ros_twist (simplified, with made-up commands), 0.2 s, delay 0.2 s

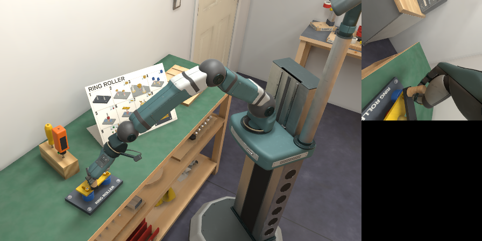R 780 15 147, 22 -37 -90, 85 53 -1, 8, tips 17 30 124, 17 61 126, 7 45 63. Base. Camera 916 920 1133, -37 -70 -62, -91 42 7

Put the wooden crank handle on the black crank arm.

twist: {linear: {x: -0.136, y: -0.087, z: -0.001}, angular: {x: 0.10, y: -0.20, z: -0.26}}
gripper: {position: 0.000}
thumb: {thumb_x: 0.000, thumb_y: 0.000, thumb_z: 0.000}
index: {index_x: 0.000, index_y: 0.000, index_z: 0.000}
middle: {middle_x: 0.000, middle_y: 0.000, middle_z: 0.000}
cmd_vel: {linear: {x: 0.000, y: 0.000}, angular: {z: 0.00}}
